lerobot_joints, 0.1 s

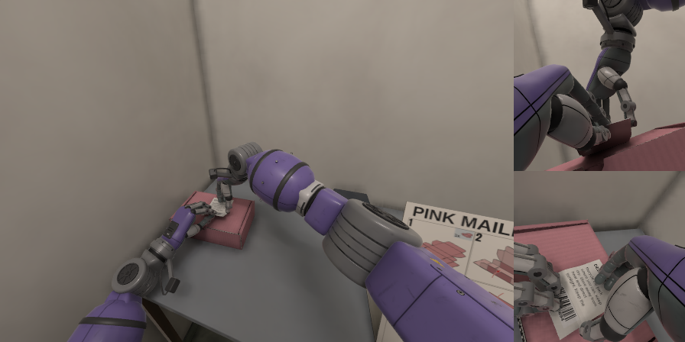R joints 105 -9 -69 49 61 -64 21, 604 186 100, -19 7 -98, 80 59 -11, 52, tips 15 13 124, 21 80 125, 4 81 126, -13 81 122. L joints 24 14 11 107 108 -28 -77, 550 212 101, 81 -43 -41, -44 4 -90, 0, tips 15 -42 124, 21 -53 125, 4 -53 125, -12 -50 121. Torso joints 372. Base. Head 9 31. Camera 192 14 494, 84 13 -52, 15 -99 0
{"right_j1.pos": 104.7, "right_j2.pos": -8.9, "right_j3.pos": -68.8, "right_j4.pos": 48.9, "right_j5.pos": 61.2, "right_j6.pos": -64.5, "right_j7.pos": 20.9, "right_grip.pos": 54, "right_thumb_x.pos": 15.2, "right_thumb_y.pos": 13.5, "right_thumb_z.pos": 124.3, "right_index_x.pos": 21.0, "right_index_y.pos": 79.9, "right_index_z.pos": 125.2, "right_middle_x.pos": 4.0, "right_middle_y.pos": 80.6, "right_middle_z.pos": 125.8, "right_ring_x.pos": -12.7, "right_ring_y.pos": 80.9, "right_ring_z.pos": 122.0, "left_j1.pos": 23.7, "left_j2.pos": 13.6, "left_j3.pos": 11.3, "left_j4.pos": 107.2, "left_j5.pos": 107.6, "left_j6.pos": -27.7, "left_j7.pos": -77.2, "left_grip.pos": 0, "left_thumb_x.pos": 15.2, "left_thumb_y.pos": -42.1, "left_thumb_z.pos": 123.8, "left_index_x.pos": 20.9, "left_index_y.pos": -53.0, "left_index_z.pos": 125.3, "left_middle_x.pos": 3.8, "left_middle_y.pos": -53.1, "left_middle_z.pos": 125.0, "left_ring_x.pos": -11.9, "left_ring_y.pos": -49.5, "left_ring_z.pos": 121.2, "t1.pos": 371.7, "forward.pos": 0.0, "left.pos": 0.0, "turn_left.pos": 0.0, "pan.pos": 8.7, "tilt.pos": 31.4}

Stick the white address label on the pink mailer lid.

{"right_j1.pos": 104.9, "right_j2.pos": -8.6, "right_j3.pos": -73.3, "right_j4.pos": 47.9, "right_j5.pos": 64.3, "right_j6.pos": -60.9, "right_j7.pos": 21.3, "right_grip.pos": 54, "right_thumb_x.pos": 15.3, "right_thumb_y.pos": 12.9, "right_thumb_z.pos": 124.5, "right_index_x.pos": 20.9, "right_index_y.pos": 80.1, "right_index_z.pos": 125.2, "right_middle_x.pos": 4.0, "right_middle_y.pos": 80.6, "right_middle_z.pos": 125.9, "right_ring_x.pos": -12.7, "right_ring_y.pos": 80.7, "right_ring_z.pos": 122.0, "left_j1.pos": 23.8, "left_j2.pos": 13.6, "left_j3.pos": 11.3, "left_j4.pos": 107.0, "left_j5.pos": 107.6, "left_j6.pos": -27.8, "left_j7.pos": -77.3, "left_grip.pos": 0, "left_thumb_x.pos": 17.3, "left_thumb_y.pos": -52.5, "left_thumb_z.pos": 120.3, "left_index_x.pos": 20.2, "left_index_y.pos": -44.5, "left_index_z.pos": 121.9, "left_middle_x.pos": 4.1, "left_middle_y.pos": -49.0, "left_middle_z.pos": 123.0, "left_ring_x.pos": -12.3, "left_ring_y.pos": -49.8, "left_ring_z.pos": 121.2, "t1.pos": 372.2, "forward.pos": 0.0, "left.pos": -0.1, "turn_left.pos": 0.0, "pan.pos": 8.8, "tilt.pos": 31.4}
